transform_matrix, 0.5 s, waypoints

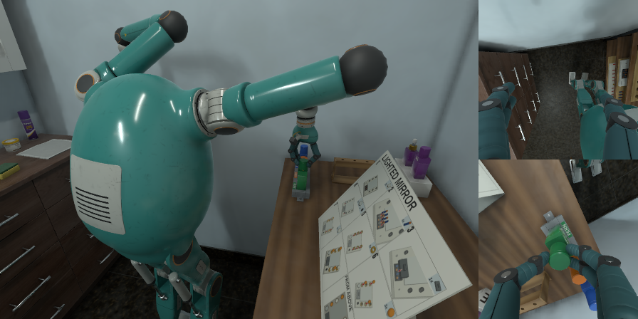R 307 -404 133, 11 -2 -99, 28 96 1, 22, tips 0 -20 145, 12 19 146, -12 20 146. L 283 330 319, 0 0 -100, 0 -100 0, 126, tips 0 75 145, 12 -74 147, -12 -74 147. Base. Camera -533 -555 559, 80 39 -45, 43 -90 -3
right matrix: -0.954 0.281 0.108 0.307 0.280 0.960 -0.025 -0.404 -0.111 0.007 -0.994 0.133; gripper: 0.022; thumb: 0.000 -0.020 0.145; index: 0.012 0.019 0.146; middle: -0.012 0.020 0.146
left matrix: 1.000 0.000 0.003 0.283 0.000 -1.000 -0.004 0.330 0.003 0.004 -1.000 0.319; gripper: 0.126; thumb: 0.000 0.075 0.145; index: 0.012 -0.074 0.147; middle: -0.012 -0.074 0.147
base: 0.000 0.000 0.000

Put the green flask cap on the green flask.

right matrix: -0.954 0.281 0.108 0.307 0.280 0.960 -0.025 -0.404 -0.111 0.007 -0.994 0.125; gripper: 0.007; thumb: 0.000 0.002 0.136; index: 0.012 0.002 0.140; middle: -0.012 0.002 0.140
left matrix: 1.000 -0.001 0.000 0.282 -0.001 -1.000 0.000 0.330 0.000 0.000 -1.000 0.319
